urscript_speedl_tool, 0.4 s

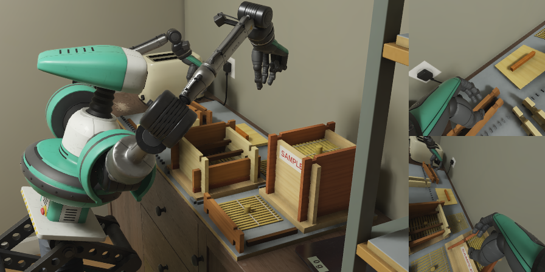R 152 463 1373, -1 100 0, 49 0 87, 31, tips 15 24 124, 24 70 125, 6 69 125, -10 40 66, -21 39 59. L -30 705 1989, -10 97 -22, -94 -17 -30, 20, tips 15 -29 124, 24 -65 125, 6 -65 125, -10 -40 66, -21 -39 60. Base. Camera 842, 0 41 91, 100 0 0

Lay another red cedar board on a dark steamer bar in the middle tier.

speedl(in_tool([0.000, 0.000, 0.000, 0.00, 0.00, 0.00]), a=5) # right
rq_move(172) # right
set_thumb([0.000, 0.000, 0.000]) # right
set_index([0.000, 0.000, 0.000]) # right
set_middle([0.000, 0.000, 0.000]) # right
set_ring([0.000, 0.000, 0.000]) # right
set_little([0.000, 0.000, 0.000]) # right
speedl(in_tool([-0.097, -0.032, 0.066, 0.03, 0.07, -0.47]), a=5) # left
rq_move(201) # left
set_thumb([0.000, 0.000, 0.000]) # left
set_index([0.000, 0.000, 0.000]) # left
set_middle([0.000, 0.000, 0.000]) # left
set_ring([0.000, 0.000, 0.000]) # left
set_little([0.000, 0.000, 0.000]) # left
set_base([0.000, 0.000, 0.000])
